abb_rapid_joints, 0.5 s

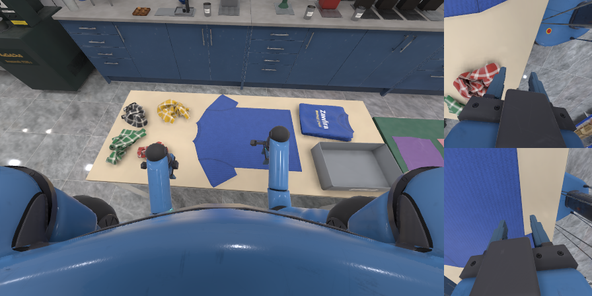R joints 3 0 114 0 -115 87, 423 -233 141, 0 0 -100, -100 0 0, 50. L joints 7 -12 127 0 -115 -97, 343 248 143, 1 0 -100, -100 0 -1, 50. Torso joints 764. Base. Head 0 62. Camera 95 -2 870, 47 0 -88, 0 -100 0
T_ROB_R: MoveAbsJ [2.6,0.4,114.5,-0.1,-115.0,87.2], vmax, fine, tool0;
T_ROB_R: g_MoveTo 50.0;
T_ROB_L: MoveAbsJ [7.2,-12.2,127.1,-0.1,-114.6,-97.1], vmax, fine, tool0;
T_ROB_L: g_MoveTo 50.5;
Set_torso [763.6];
Set_base [0.0,0.0,0.0];
Set_head [0.1,62.0];

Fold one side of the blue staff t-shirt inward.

T_ROB_R: MoveAbsJ [2.4,0.5,114.4,-0.2,-115.0,87.4], vmax, fine, tool0;
T_ROB_L: MoveAbsJ [7.5,-12.1,126.9,0.0,-114.5,-97.3], vmax, fine, tool0;
Set_base [16.7,-104.7,0.0];
